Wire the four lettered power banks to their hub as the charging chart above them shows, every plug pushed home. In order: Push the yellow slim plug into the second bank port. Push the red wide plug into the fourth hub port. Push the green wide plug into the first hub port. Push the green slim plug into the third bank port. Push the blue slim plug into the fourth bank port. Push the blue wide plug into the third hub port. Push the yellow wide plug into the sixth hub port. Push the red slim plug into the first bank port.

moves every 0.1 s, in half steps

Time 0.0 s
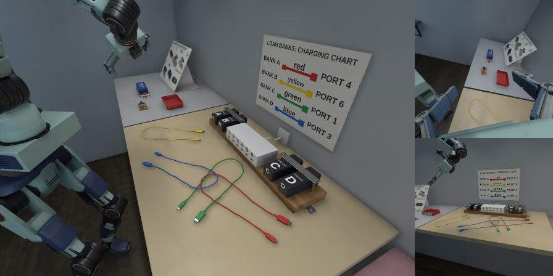C534 R427546445468555577570458558138e370469392

hold
B502498500
B506493501
B512487502
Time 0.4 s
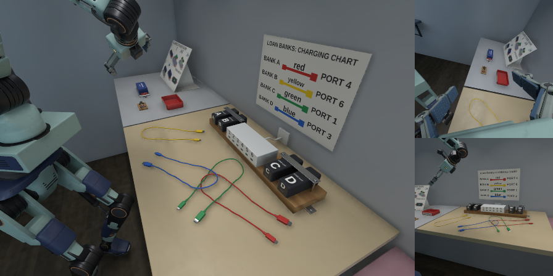C534 R428546444468555577569458559138e371469391

B517481503
B522475504
B527470505
B530468506
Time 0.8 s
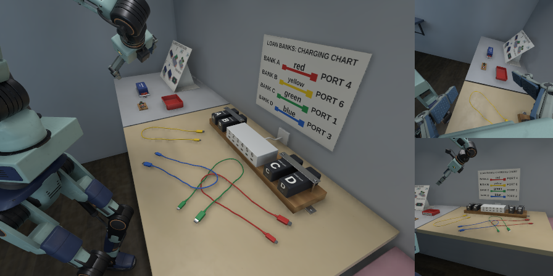C534 R437546432467555577569458559138e379469380

B530467506
B530466506
B529467505
B528469505
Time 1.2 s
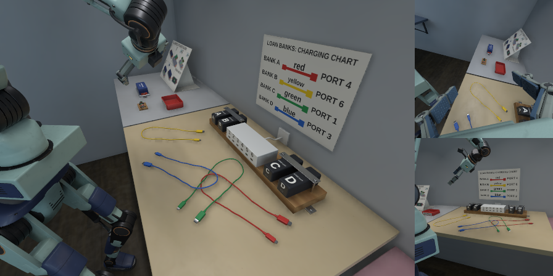C534 R448546418466555576568458561138e391469364

B524474504
B519479504
B514485503
B509490502
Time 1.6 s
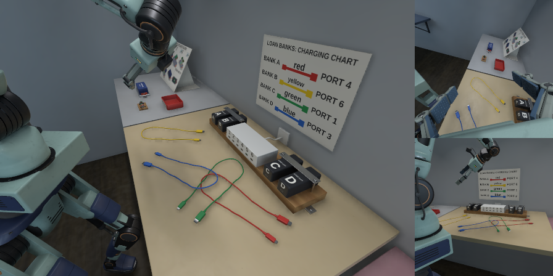C534 R454546409465555576567458561138e399469354

hold
hold
hold
hold
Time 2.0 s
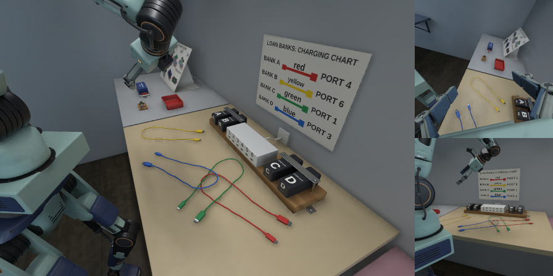C534 R454546409465555576567458561138e400469353

hold
hold
R502504502498500498460
R509522507491498489460
R518546516484496479460
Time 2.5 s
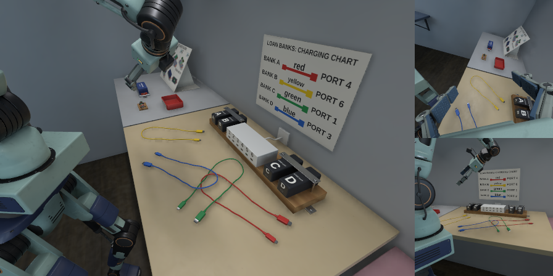C534 R455548410467558574565458563133e400469354

R527572527473496469460
R535590533466494461460
R536594535464492457460
R536596535462492458460
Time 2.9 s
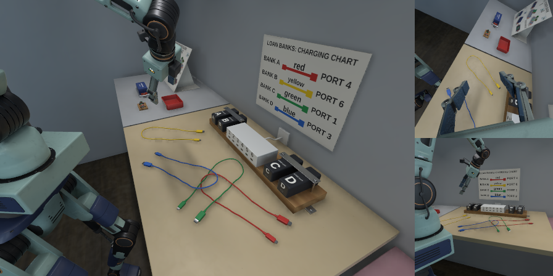C534 R462566417481580557550458576079e400469358

R536596535460492458460
R536594535460492460466
R536596535460490462500
R536596537460490462500
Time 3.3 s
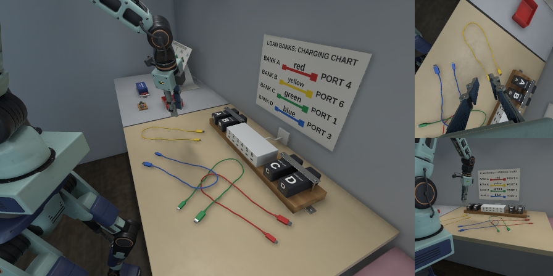C534 R470587424504596529533471590030e404472367

R536592539460490464500
R536588539460490466500
R536580539465490469500
R533568533469492473500
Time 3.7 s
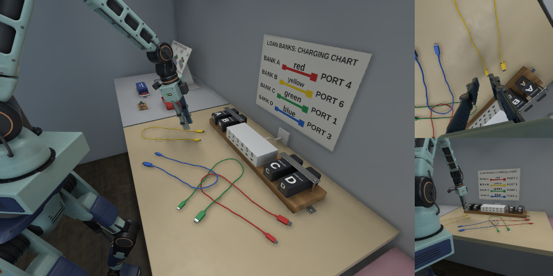C534 R478607433526597503521491597030e409481389

R524544522478496482500
R515522511489498491500
R508510503
hold
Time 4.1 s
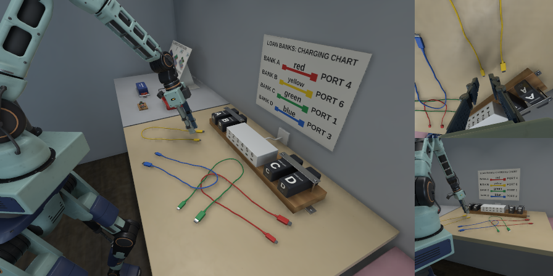C534 R481613436533594494518500598030e409487401

R500502500500500498500
hold
hold
hold
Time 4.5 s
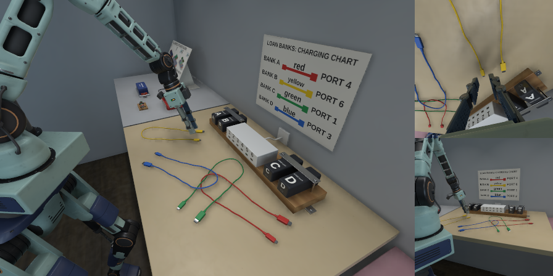C534 R481613436534594494518500598030e408487401

R502510498500500500497
R506520495
R508532495
R506538497
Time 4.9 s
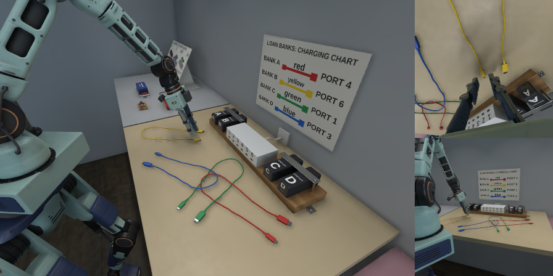C534 R482617435534594494518500598030e410489403

R504538498
R504530498
R502522500
R500514500
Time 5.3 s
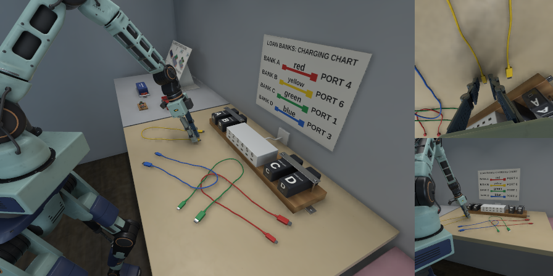C534 R483624435534594494518500598027e412493406

R498508500
R500504500
hold
R500504500500502500490
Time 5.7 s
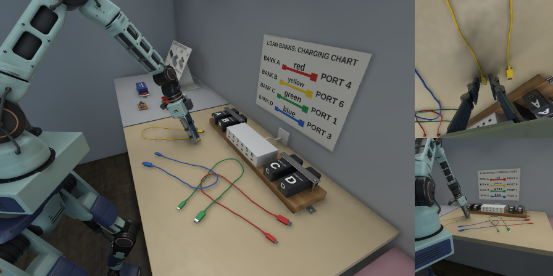C534 R483625435534594494519500598027e413493406

R500504500500502500490
R500504500500500500490
R500504500500500502490
R500502500500500502491
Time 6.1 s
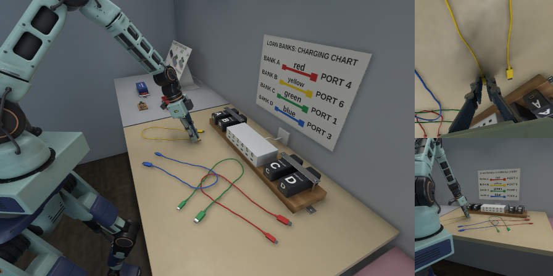C534 R483625435534594494519500598012e413493407

R500502500500500500488
hold
hold
hold
hold
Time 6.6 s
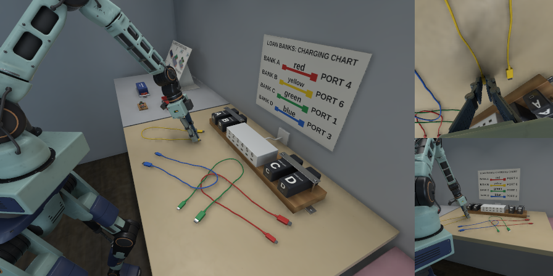C534 R483625435534594494519500598011e413493407

R502488500500498500500
R506474499500494500500
R508462497500484502500
R512458497498474502500
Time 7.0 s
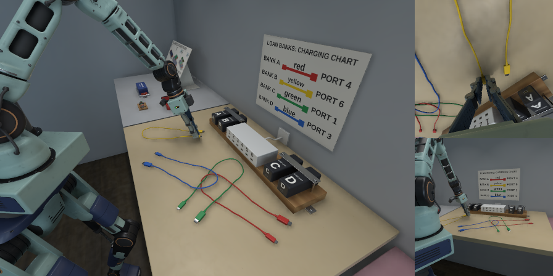C534 R484619435534594496511500599011e413490403

R514458499500470502500
R516458498500468502500
R522464498500468502500
R528472501500470502500
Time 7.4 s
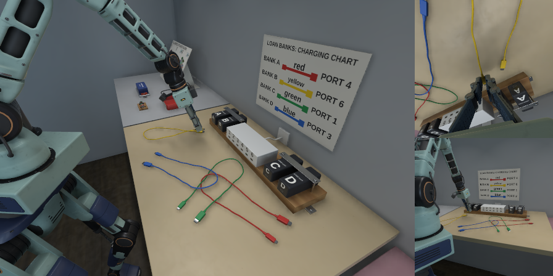C534 R489611434533594504486500599011e415485392

R534488503502470500500
R538506502502470498500
R533518505502472498500
R525520508502476498500
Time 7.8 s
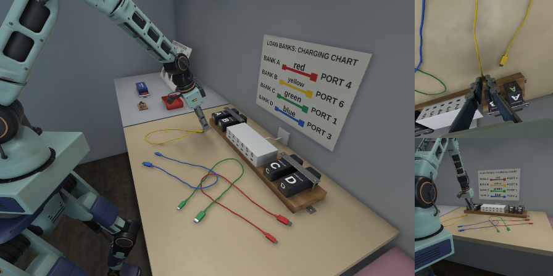C534 R496612435532594512465500594011e423487386

R515518505500484498500
R511512505500490500500
R506508503
R504504502
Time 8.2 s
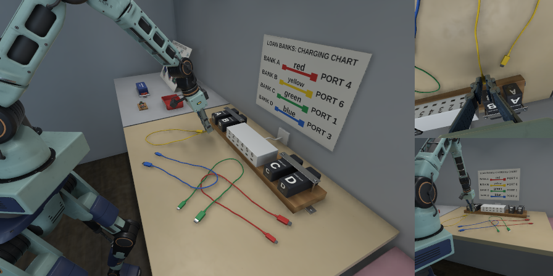C534 R498615436531594514459500591011e427490385

R502502502
R502500500
R502500500
hold
hold
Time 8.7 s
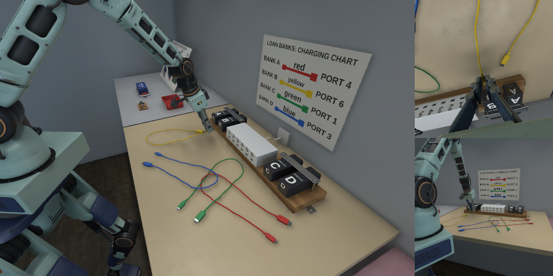C534 R499615436531594514459500591011e427490385

R517496508502500496500
R532494515505500493500
R529498513
R523500508
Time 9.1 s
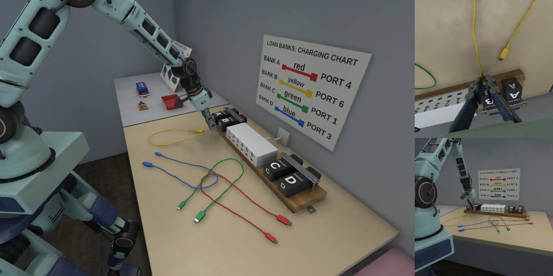C534 R503614438534593516459499591011e429492385

R515502507
R511504505
R511502505
R517498506
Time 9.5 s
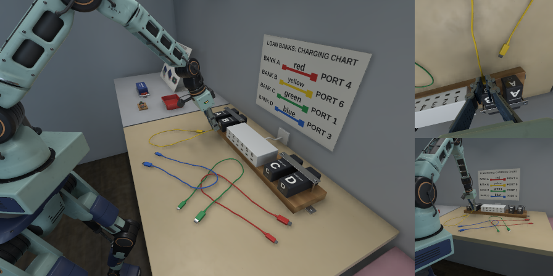C534 R505614439533593516459499591011e430494385

R521498510
R523498510
R523500510
R515498507
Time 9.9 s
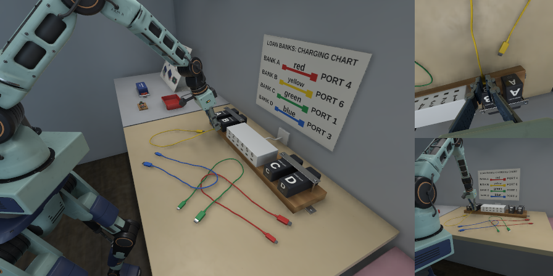C534 R507614440532593515459499591011e432495386

R506498501
R498498498
R496498498
hold
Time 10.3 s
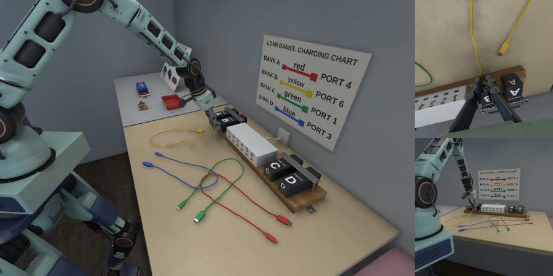C534 R507615440534593516459499591011e431494386

hold
R498498498500500500510
R498498498500500500509
hold
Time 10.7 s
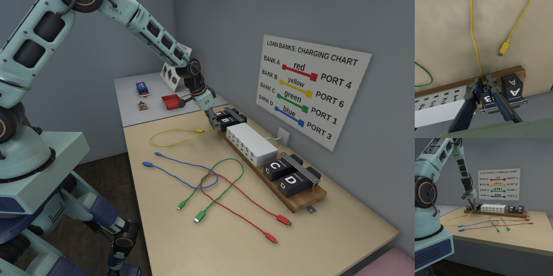C534 R506614440534593516459499591020e430494386

hold
hold
hold
hold
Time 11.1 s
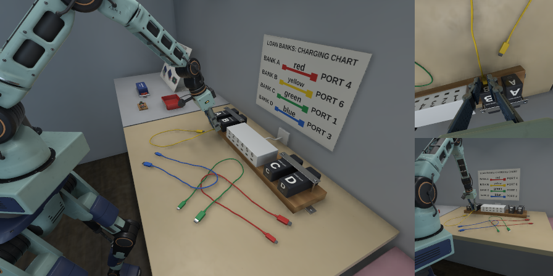C534 R506614440534593516459499591020e430494386

hold
hold
R493484495
R490466485500502500515
R498450458500512502500
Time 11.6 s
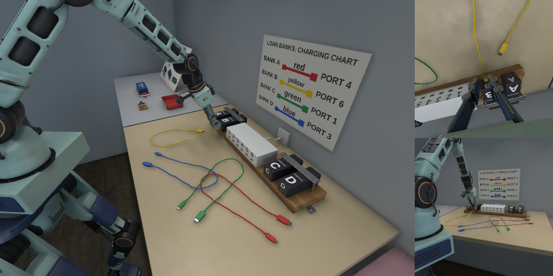C534 R505609437534593516461499592027e428491384

R509450431499524506500
R525468411499528506500
R535492408498528504500
R541502405498530504500
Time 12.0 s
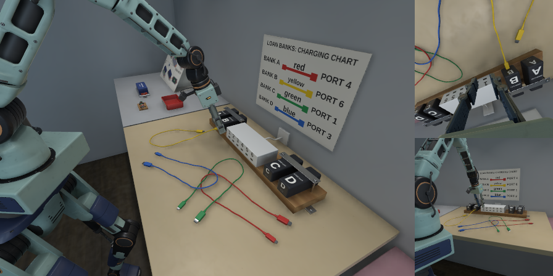C534 R511604418533594508481498598035e426487377

R545504403498530504500
R544504401498530504500
R543504403498530502500
R543502405498530500500
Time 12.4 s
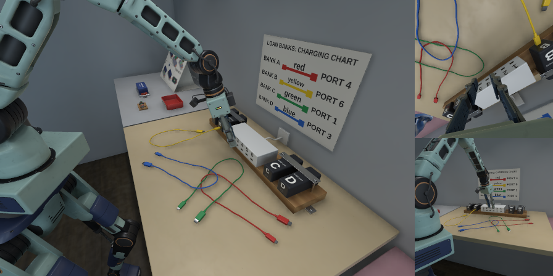C534 R520604397532595500504499600035e430488372

R543504403498530500500
R545504403498530500500
R543504403498530500500
R543504405498530498500
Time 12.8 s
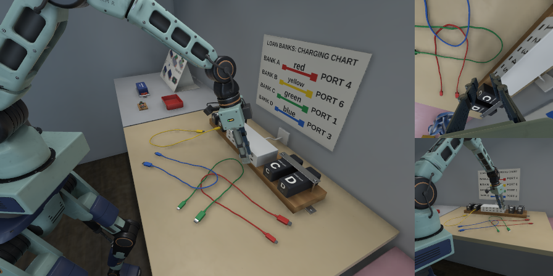C534 R530605376530595492527500596035e435492368

R543504403498530496500
R543504405498528496500
R543504403498530496500
R543512405498530496500
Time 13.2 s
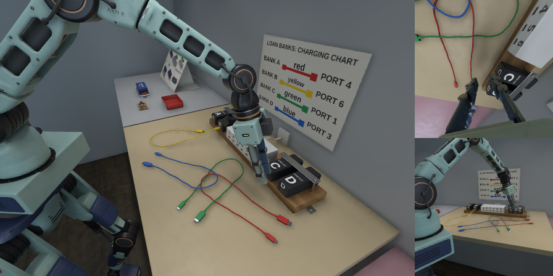C534 R540606354529594484548500588035e441498364

R539522410496528496500
R534534422497526494500
R526538439497522494500
R516532458498514496500
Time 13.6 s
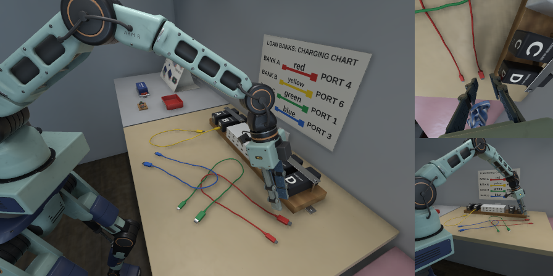C534 R547614339528593477563500578035e448508361

R508520479498506498500
R503508492
R502502500500500498500
hold
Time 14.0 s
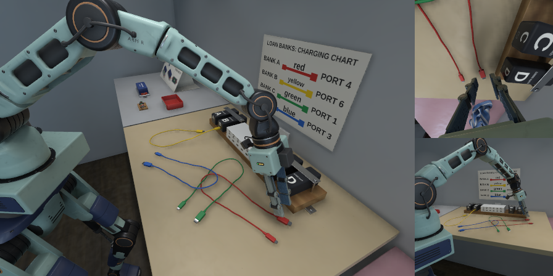C534 R547615337528593476565500576035e450510360

hold
R504522496500498500497
R505542489500496500500
R505544489
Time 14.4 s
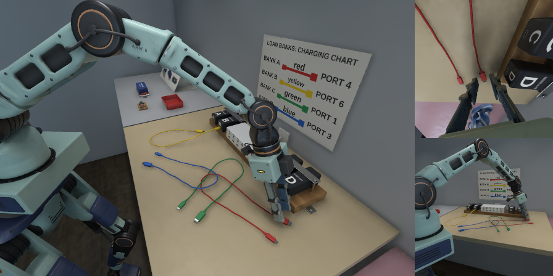C534 R548621336529593476563500577032e452513359

R506530495
R502522500
R500516500
R500510498
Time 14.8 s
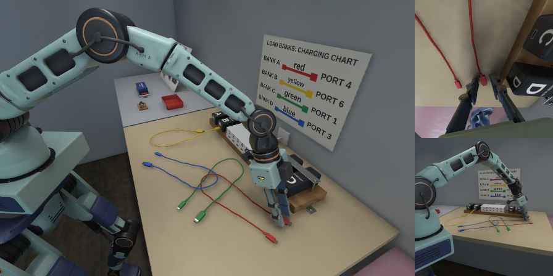C534 R549625336529593476563500578032e453516359

hold
R500510500500500502490
R500510500500500500490
R498510498500500500490
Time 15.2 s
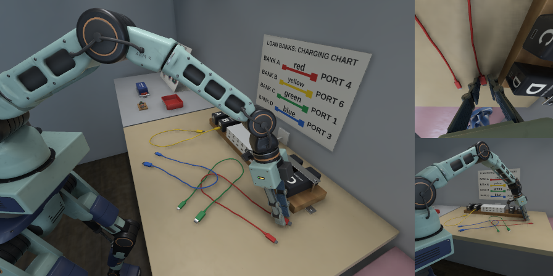C534 R549625335530593476563499578021e453516359

R498508498500500502490
R498508500500500502490
R500508500500500500492
R500508500500500500492
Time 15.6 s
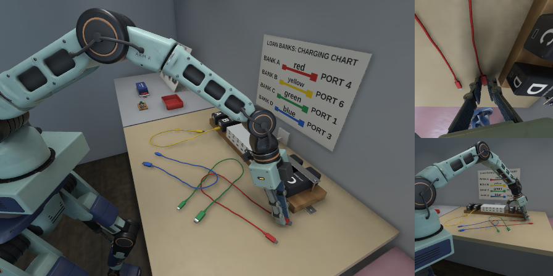C534 R549625335529593476563500578016e453516359

R500508500500500500492
hold
hold
R492492501500498502500
R482476504500494502500
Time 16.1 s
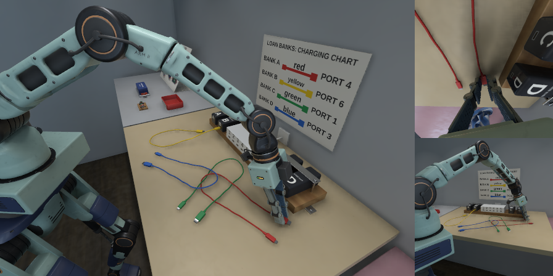C534 R548624336529593477562500578016e453515359

R469450511500482504500e470444481
R458436522503470506500
R454438539503466506500
R453454553503466506500
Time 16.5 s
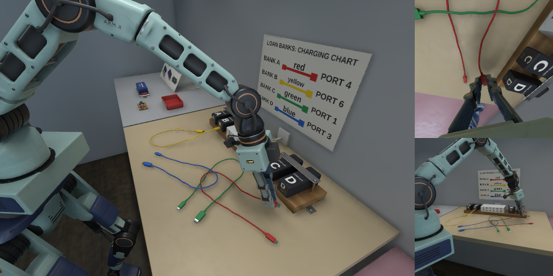C534 R539612342531594484544500590016e444501355

R457472569503464506500
R459486572503462506500
R461496576502464504500
R462498578502464502500
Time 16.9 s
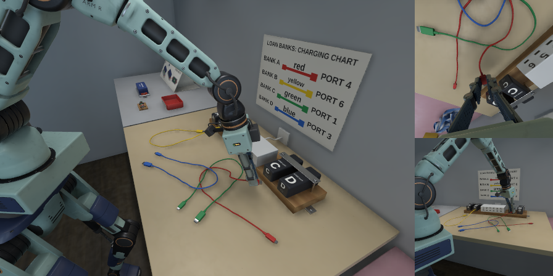C534 R529609358532595494518500598016e437493355

R462498578502464502500
R462498578502464500500
R462500578504464500500
R462500578502464498500
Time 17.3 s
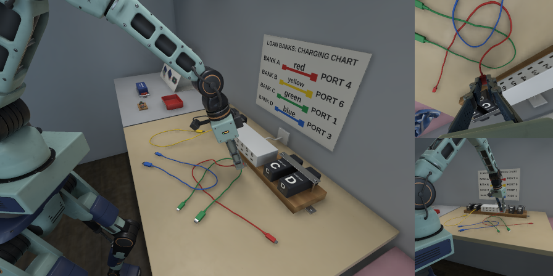C534 R521608375533594504490499600016e432488355

R464500578502464498500
R466504578502464496500
R475512569502468496500
R488520558502474498500
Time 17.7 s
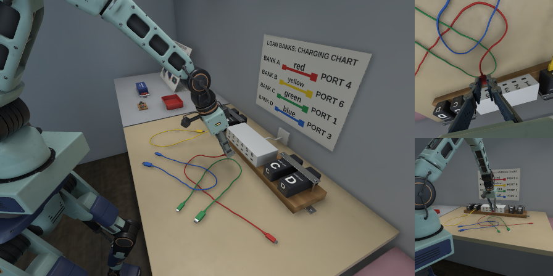C534 R515610390534593513466500594016e430486357

R500522538502482498500
R506520520502490498500
R507512507
R506504501502498500500
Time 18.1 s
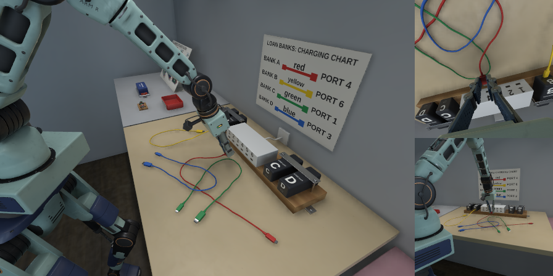C534 R516614395534593516459499591016e433489357

R504500500
R502500500
hold
hold
hold
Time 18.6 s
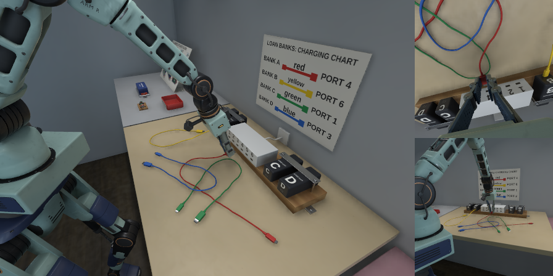C534 R516614395534593516459499591016e434490356

R519500508
R536500517
R534502515
R521502510
